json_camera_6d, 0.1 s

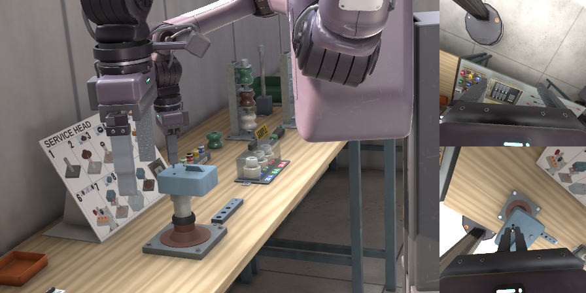R -111 27 1731, 8 95 29, -24 -26 93, 9. L -100 26 889, 8 95 30, -9 31 -95, 110. Base. Camera 1590, -8 -95 -30
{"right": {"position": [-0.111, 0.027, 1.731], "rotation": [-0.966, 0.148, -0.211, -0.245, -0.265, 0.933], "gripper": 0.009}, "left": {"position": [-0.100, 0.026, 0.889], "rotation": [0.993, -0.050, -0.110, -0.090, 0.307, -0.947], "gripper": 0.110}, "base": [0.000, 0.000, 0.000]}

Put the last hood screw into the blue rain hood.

{"right": {"position": [-0.111, 0.031, 1.732], "rotation": [-0.966, 0.148, -0.212, -0.246, -0.276, 0.929], "gripper": 0.000}, "left": {"position": [-0.101, 0.026, 0.889], "rotation": [0.993, -0.051, -0.111, -0.090, 0.307, -0.948], "gripper": 0.110}, "base": [0.000, 0.000, 0.000]}
